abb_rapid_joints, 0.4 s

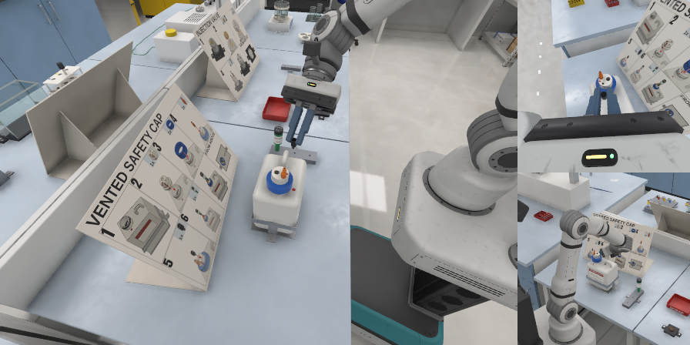R joints -4 11 125 61 61 54, 453 196 250, -2 77 -64, 100 1 -1, 10. Torso joints 455. Base. Camera 344 571 582, 30 -58 -76, -89 -46 0
MoveAbsJ [-3.5,10.8,125.0,61.3,61.4,53.7], vmax, fine, tool0;
g_MoveTo 10.5;
Set_torso [455.3];
Set_base [0.0,0.0,0.0];

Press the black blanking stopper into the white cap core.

MoveAbsJ [-4.9,10.9,125.1,62.3,60.4,54.0], vmax, fine, tool0;
g_MoveTo 0.0;
Set_base [0.2,0.0,0.0];
